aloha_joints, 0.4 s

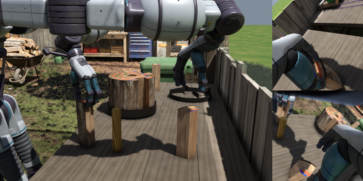R joints 95 40 -87 49 122 -101 -108, 768 -366 1119, 0 0 -100, -50 87 0, 87, tips 21 4 153, 30 111 155, 6 111 155. L joints 103 5 -109 123 43 -67 88, 391 -260 1034, 1 0 -100, -72 70 -1, 47, tips 21 -23 153, 30 -91 154, 6 -89 154. Torso joints 560. Base. Camera 563 -1286 1344, 2 97 -26, 100 -2 -1
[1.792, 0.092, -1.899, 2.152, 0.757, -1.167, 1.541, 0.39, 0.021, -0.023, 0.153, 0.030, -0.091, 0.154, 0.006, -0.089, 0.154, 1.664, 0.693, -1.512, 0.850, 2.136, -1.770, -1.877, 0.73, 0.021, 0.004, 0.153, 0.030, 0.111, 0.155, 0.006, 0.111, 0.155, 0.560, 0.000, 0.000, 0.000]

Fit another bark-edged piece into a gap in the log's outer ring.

[1.832, 0.102, -1.875, 2.168, 0.803, -1.168, 1.537, 0.27, 0.024, -0.058, 0.144, 0.030, -0.067, 0.149, 0.007, -0.076, 0.150, 1.666, 0.696, -1.511, 0.857, 2.136, -1.769, -1.874, 0.73, 0.021, 0.004, 0.153, 0.030, 0.112, 0.154, 0.006, 0.112, 0.155, 0.559, 0.000, 0.000, 0.000]
